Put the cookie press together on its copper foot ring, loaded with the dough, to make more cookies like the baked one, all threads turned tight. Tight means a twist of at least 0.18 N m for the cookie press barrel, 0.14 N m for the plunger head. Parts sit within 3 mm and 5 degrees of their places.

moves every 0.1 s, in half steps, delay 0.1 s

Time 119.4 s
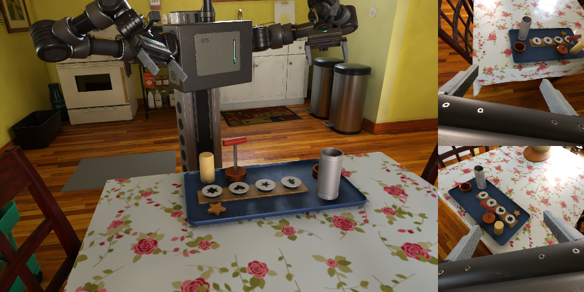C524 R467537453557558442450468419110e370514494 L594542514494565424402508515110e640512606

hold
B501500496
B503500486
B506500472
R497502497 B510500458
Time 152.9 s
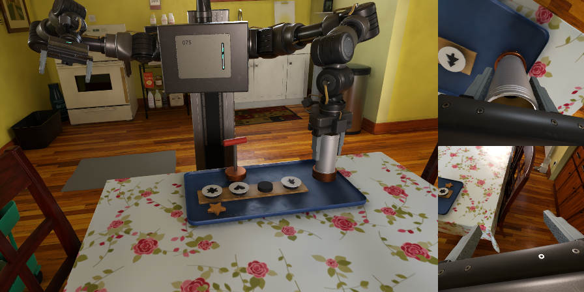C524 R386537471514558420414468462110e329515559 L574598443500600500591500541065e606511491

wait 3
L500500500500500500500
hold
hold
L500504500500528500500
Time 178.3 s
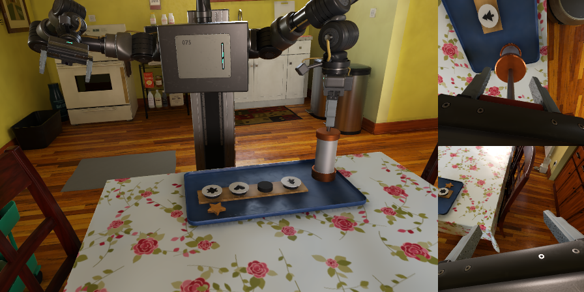C524 R386537471514558420413468462110e329514559 L573571443500600500537500593069e599485497

L502510501500542500512
L502510501500520500500
hold
hold
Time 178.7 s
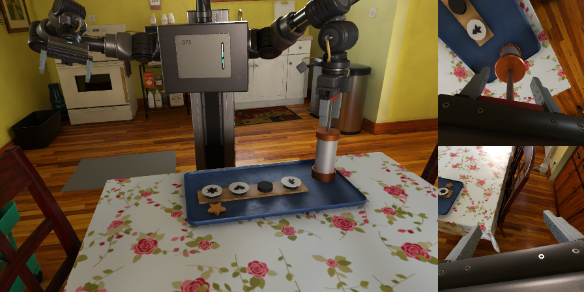C524 R386537471514558420413468462110e329514559 L573571443501600500565500576080e599485497

L500498500500494500500
L500492500500466500500
L500490500500434500500
L500494500499404502500
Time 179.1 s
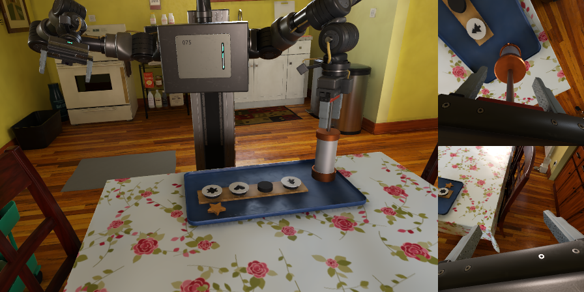C524 R386537471514558420413468462110e329514559 L574572443500600500560499580081e599486497

L502498501500386500500
L502500501500376500500
L500498500500376500500e505512497
L498500499500376500500e502504501
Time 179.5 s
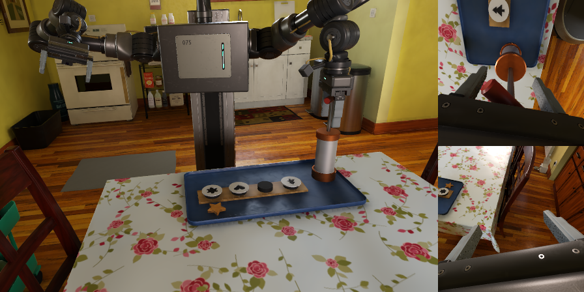C524 R386537471514558420414467462110e329514559 L574571443500600500492500600081e601489496

L498498499500376500500e498496499
L500500500500376500500
L500500500500376500500e500498500
L502502501500376500500
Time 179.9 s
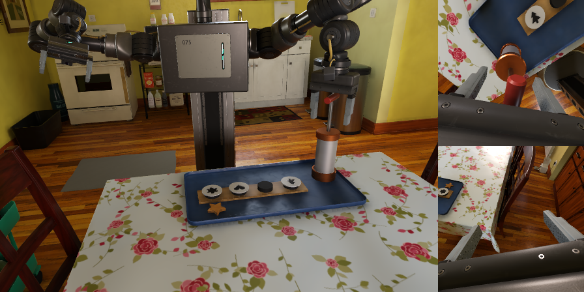C524 R386537471514558420413468462110e329514559 L574570443500600500420500560081e601489496

L500500500501374498500e496498499
L500506500501376498500e498500499
L500512500500380500500
L500512500500390500500
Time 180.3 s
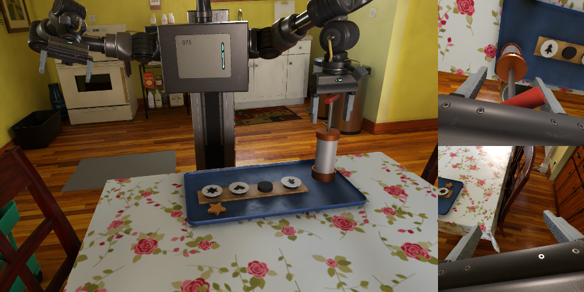C524 R386537471514558420414468462110e329514559 L574571443500600500402500479081e601489496

L502506501500408500480e502506499
L500502500500444500500
L498498501500476500500
hold
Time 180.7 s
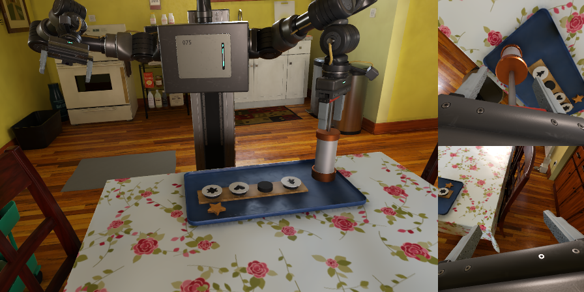C524 R386537471514558420414467462110e329514559 L574573443500600500433500426081e602491496

hold
hold
L502500501498506499500
L500506500498528499500
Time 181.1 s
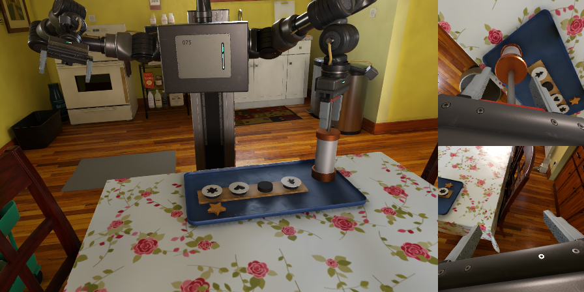C524 R386537471514558420414468462110e329514559 L574573443500600500434500425070e602491496

L500510500500556500500
L500514500500584500500e494492500
L502518501500602500500e495490503
L502522501500610500500e496492501
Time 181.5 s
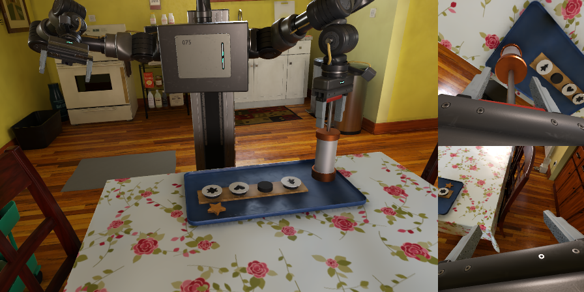C524 R386537471514558420413468462110e329514559 L573573443500600500413500450069e601490496

L502524501500614500500e498498499
L502524501502614501500e503510497
L501520502502612501500
L501520502500612500500e505510497
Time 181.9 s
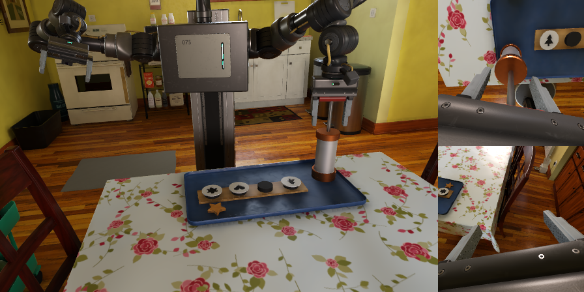C524 R386537471514558420413468462110e329514559 L573573443500600499403500522070e600488496

L501520502501612498500e503510497
L502520501501612498500
L502522501502612501500e503512497
L504520501502592501500e505512497
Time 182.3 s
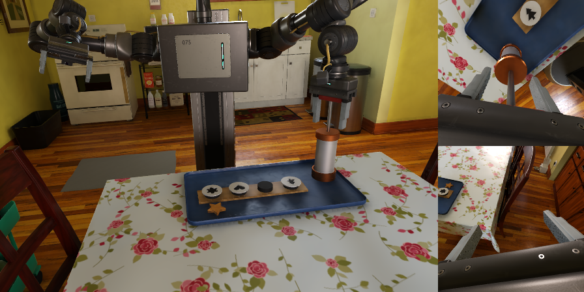C524 R386537471514558420413468462110e329515559 L573573443500600499445501583069e600488496

L502520501500572500500
L502520501501552498500
L502520501501540498500
L504520501500528500500
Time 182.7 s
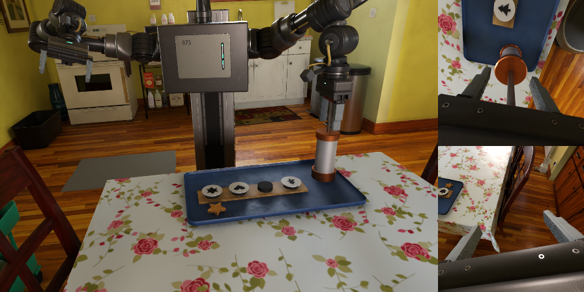C524 R386537471514558420413468462110e329515559 L573573443500600500493500600069e600488496

L504520501500522500500
hold
hold
hold
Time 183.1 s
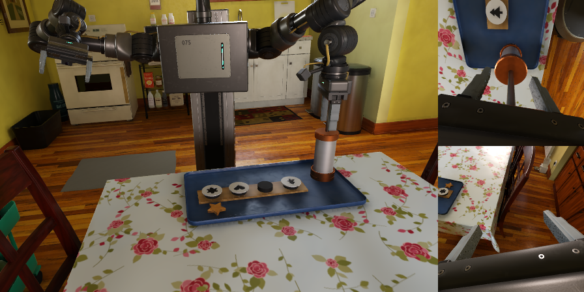C524 R385537471514558420413468462110e329515559 L573573443500600500507500600069e600488496

L506516500501502498521
L506514500
L506508500
L506504500
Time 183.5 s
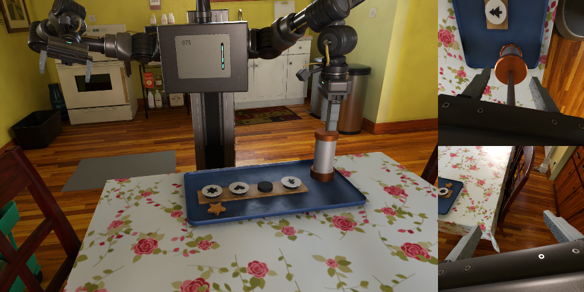C524 R385537471514558420413468462110e329515559 L573573443500600500507500600070e600487496

L506498500
L506492502
L513482499
L525474500
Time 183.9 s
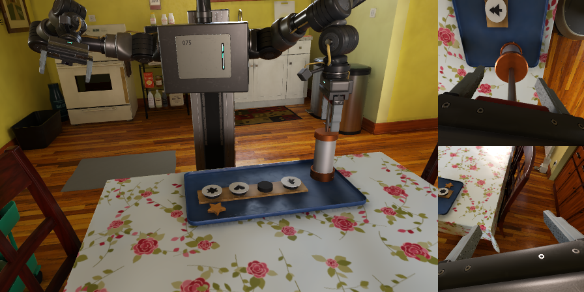C524 R386537471514558420414468462110e329515559 L574573443500600500508500600090e600487497

L541466503498500499500
L554460506494500500500
L564456517486500498500
L572454532481500495500
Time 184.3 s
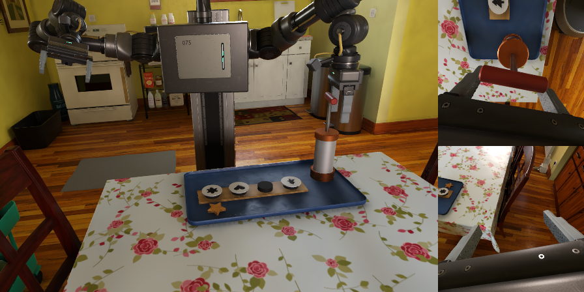C524 R386537471514558420414468462110e329515559 L581567443500600498508502600090e603484501

L572454546473500493500
L571456552469500494500
L563462550471500494500
L555468544474500495500e563522589
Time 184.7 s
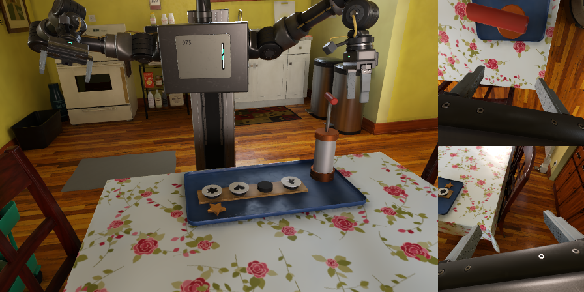C524 R386537471514558420414468462110e329515559 L595558451504598481508518598090e619484518

L541476532481500495500
L527482522486500496500
hold
hold
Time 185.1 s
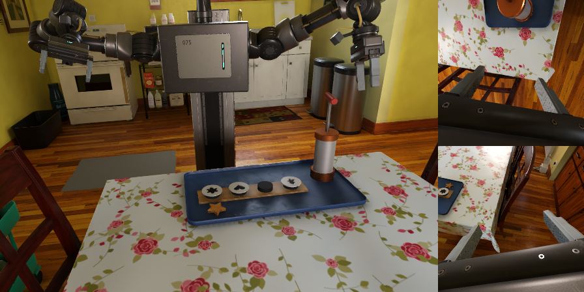C524 R386537471514558420414468462110e329514559 L604552457506594467509533594090e629488533

L500500500
L500500500
hold
hold
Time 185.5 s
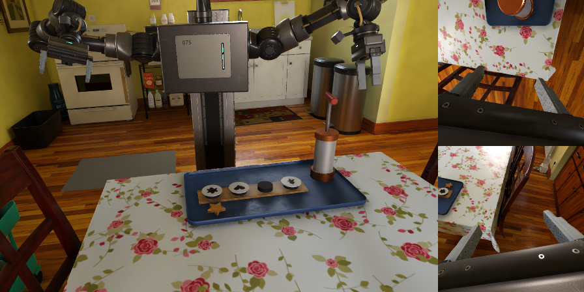C524 R386537471514558420413468462110e329514559 L605552458506594466509533594090e630489533

hold
hold
hold
hold
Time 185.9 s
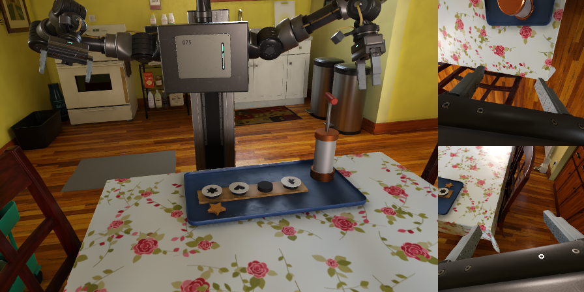C524 R386537471514558420414468462110e329514559 L605552458506594466509533594090e630489533

hold
hold
hold
hold
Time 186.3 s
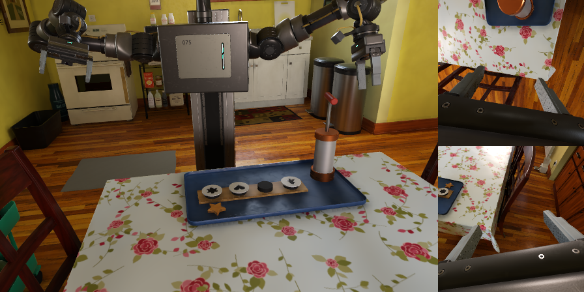C524 R386537471514558420414468462110e329514559 L605552458506594466509533594090e630489533

done
